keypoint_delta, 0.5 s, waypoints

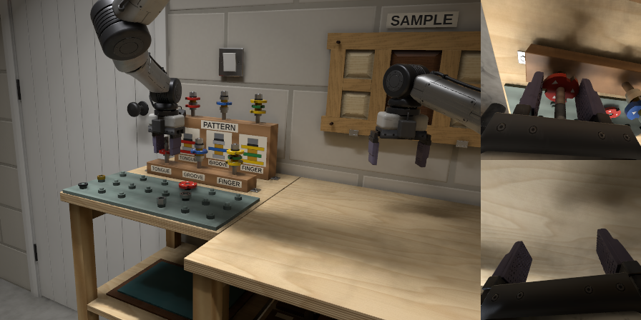R 358 196 856, 0 100 0, 100 0 -8, 94. L -210 249 1131, 0 100 0, 88 0 -47, 48. Base. Camera 325, 1 24 97, 100 -3 0

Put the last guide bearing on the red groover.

R500500500 L497493494512499493486499507 B500500500
